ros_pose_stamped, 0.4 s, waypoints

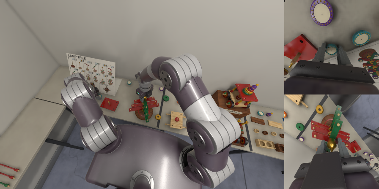R 367 96 242, 0 0 -100, -83 56 0, 40. L 397 510 19, 15 -15 -98, 69 72 0, 39. Base. Camera 6 20 918, 49 13 -86, 25 -97 0
right_pose: {position: {x: 0.3670, y: 0.0963, z: 0.2419}, orientation: {x: 0.467, y: -0.884, z: 0.001, w: 0.002}}
right_gripper: {position: 0.0401}
left_pose: {position: {x: 0.3968, y: 0.5097, z: 0.0188}, orientation: {x: 0.373, y: 0.922, z: -0.039, w: 0.098}}
left_gripper: {position: 0.0392}
base: {forward: 0.0000, left: 0.0000, turn_left: 0.000}

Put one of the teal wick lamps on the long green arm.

right_pose: {position: {x: 0.3674, y: 0.0958, z: 0.2405}, orientation: {x: 0.512, y: -0.859, z: 0.001, w: 0.003}}
right_gripper: {position: 0.0408}
left_pose: {position: {x: 0.3970, y: 0.5093, z: 0.0175}, orientation: {x: 0.369, y: 0.924, z: -0.038, w: 0.096}}
left_gripper: {position: 0.0293}
base: {forward: -0.0001, left: -0.0001, turn_left: 0.000}
